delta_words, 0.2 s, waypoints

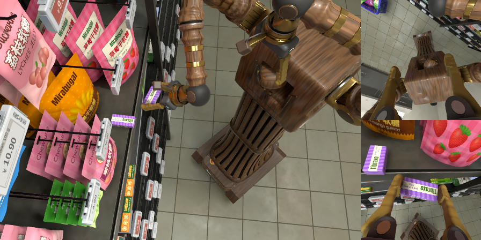R -106 881 464, -73 61 30, 38 0 92, 79. L 202 610 409, 0 100 0, -64 0 77, 100. Camera 2208, -1 92 39, 100 1 0

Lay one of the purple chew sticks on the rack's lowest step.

R left 3 down 63 near 6 ccw 11 close 10 L left 1 tipaway 0
